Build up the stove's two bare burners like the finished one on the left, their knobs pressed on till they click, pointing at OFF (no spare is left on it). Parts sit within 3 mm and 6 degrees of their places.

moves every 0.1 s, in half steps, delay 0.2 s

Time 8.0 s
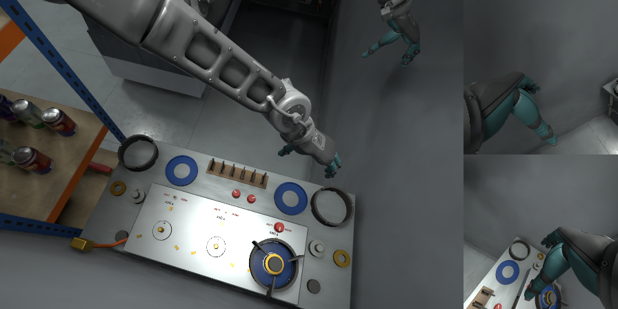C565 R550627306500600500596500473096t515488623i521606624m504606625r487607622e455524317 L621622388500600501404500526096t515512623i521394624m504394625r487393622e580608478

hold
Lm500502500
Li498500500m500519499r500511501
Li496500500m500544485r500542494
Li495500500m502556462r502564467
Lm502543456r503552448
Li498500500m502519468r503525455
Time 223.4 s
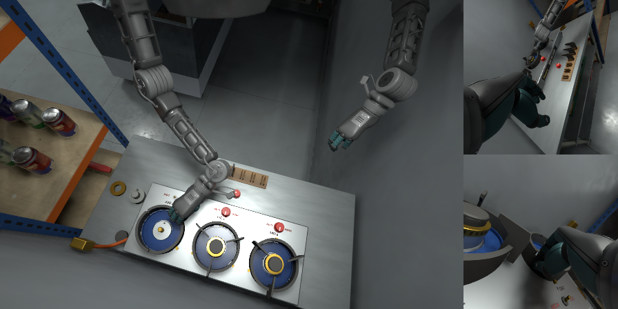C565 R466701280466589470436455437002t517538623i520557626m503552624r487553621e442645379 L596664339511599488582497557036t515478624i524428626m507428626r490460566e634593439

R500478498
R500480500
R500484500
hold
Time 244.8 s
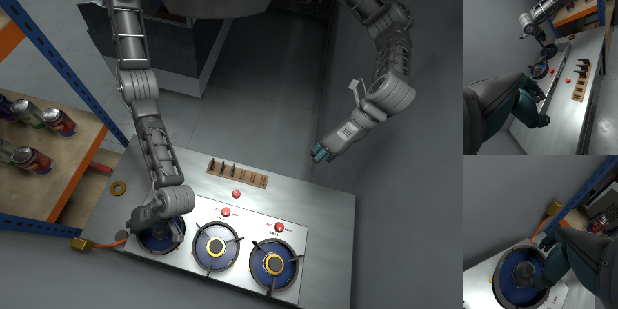C565 R447682272501600498401501484072t515503624i523590625m506591625r490540566e437633362 L574650322508600498581495559036t515478624i524428626m507428626r490460566e626613416

R431520556502510500500
R422528562502510502500
R418532563502510502500e438536559
R420532563500512500500e440530559
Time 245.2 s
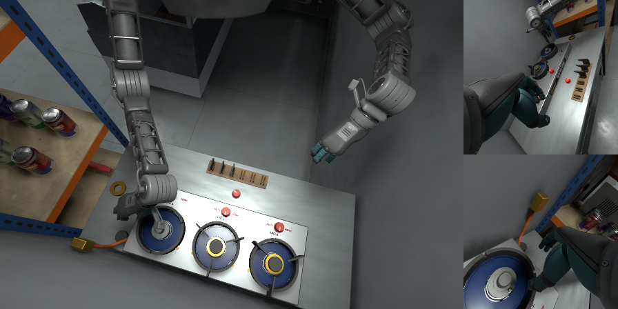C565 R434685283501600499400501490074t515502624i523591625m506591625r490540566e428640370 L574650322508600499581495559036t515478624i524428626m507428626r490460566e626613416

R420530563500512500500
R420532563502510502500
R420532563502510502500
R420532561502510500500
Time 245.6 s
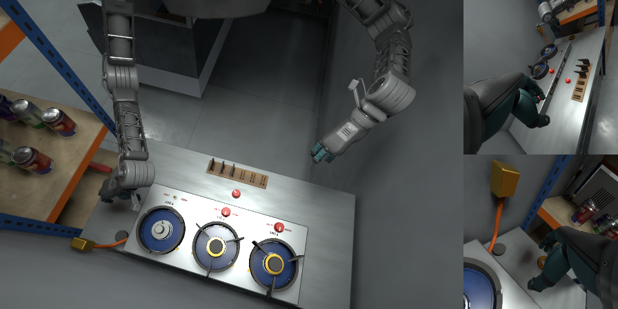C565 R417692297501600499400501498074t515502624i523591625m506591625r490540566e415647383 L574650322508600499581495559036t515478624i524428626m507428626r490460566e626613416

R429538556502510500500
R441544547502508500500
R462556532500506500500e482502529
R475562519
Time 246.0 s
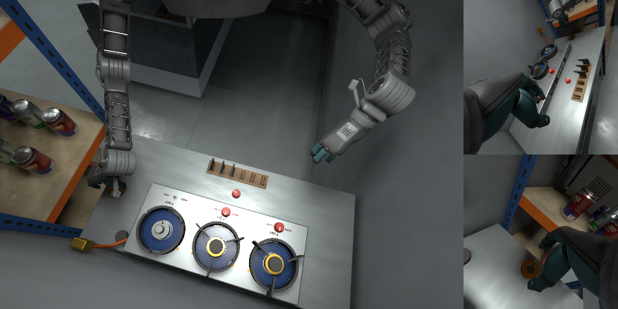C565 R400700309501600500400501506074t515502624i523591625m506591625r490540566e406650396 L573650322508600499581495559036t515478624i524428626m507428626r490460566e626613416

R487562509
R498556504
R502542500
R502524498
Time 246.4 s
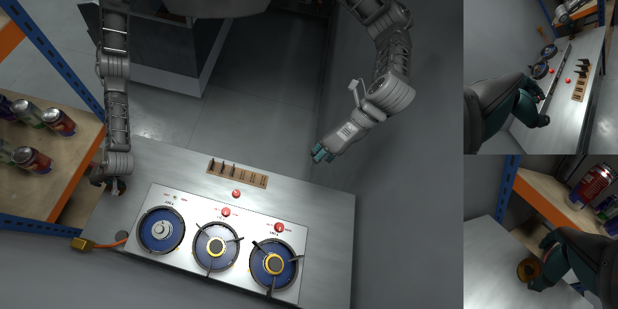C565 R396713313501600500400501508074t515502624i523591625m506591625r490540566e404651401 L573650322508600499581495559036t515478624i524428626m507428626r490460566e626613416

R500510498
hold
R500500500
hold
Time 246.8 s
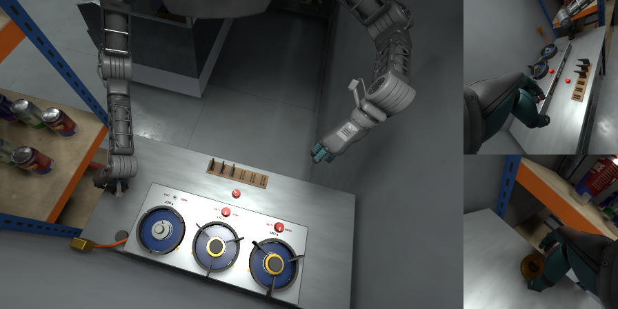C565 R396718313501600500400501508074t515502624i523591625m506591625r490540566e406651400 L574650322508600498581495559036t515478624i524428626m507428626r490460566e626613416

Rt500507500i500494500m500495500
R500506500
R502512500i500494500m500495500
R504520500t500505500i500494500m500495500
R504524500t500505500i500494500m500495500
R502522500502500500500t500505500i500495500m500495500
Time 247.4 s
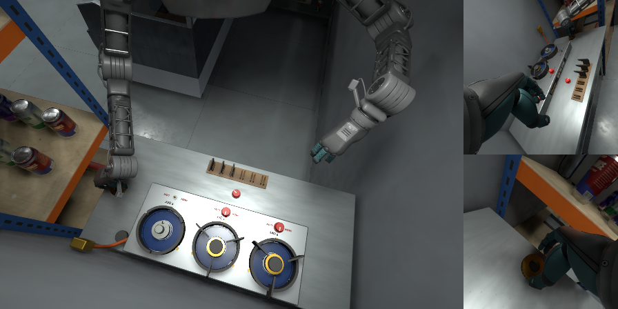C565 R396719313501600500400501508063t515508624i523585625m506587625r490540566e407651400 L573650322508600498581495559036t515478624i524428626m507428626r490460566e626613416

R500516500t500504500i500495500m500495500
Rt500499500i500500501m500495500
R500504502m500495500
Rt500506500i500497500m500498500
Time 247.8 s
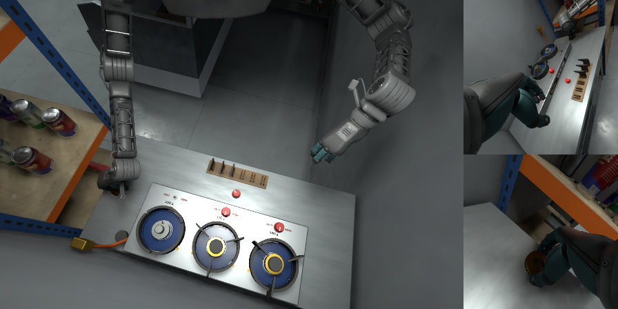C565 R396723313501600501400500508053t515512624i524581625m506581625r490540566e408652399 L573650322508600498581495559036t515478624i524428626m507428626r490460566e626613416

Rt501522497i499490498m500493498r500500498
Rt502535493i499483497m500487497r500500497
Rt503537491i498483497m499484496
R500500500t503537490i498481496m499482495r500500497
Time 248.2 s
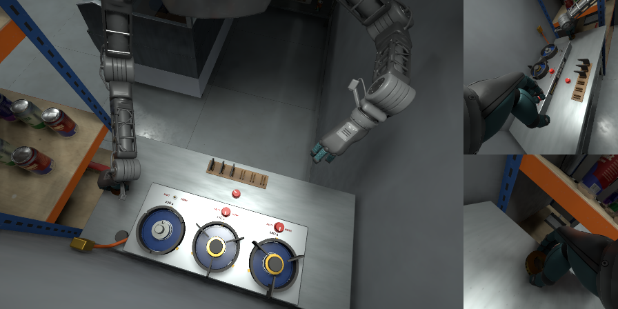C565 R396724313501600501400500508051t515513624i524579626m506579625r490540566e408652399 L574650322508600498581495559036t515478624i524428626m507428626r490460566e626613416

Rm500481495r500500497
Ri498480496
Rr500500497
hold
